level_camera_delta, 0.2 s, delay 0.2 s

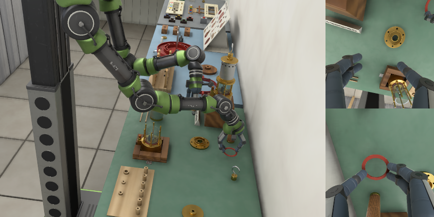R 374 999 1270, 0 100 0, -100 0 5, 42, tips 0 -36 145, 12 24 147, -12 21 147. L 204 881 1415, 0 100 0, 10 0 -99, 74, tips 0 46 145, 12 -45 147, -12 -45 146. Base. Camera 1901, 4 54 84, 100 -8 0

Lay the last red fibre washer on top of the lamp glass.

R403453506500513500485t500517496i500488496m500488496 L499500500500500500501t500500500i500500500m500500500 B500500500
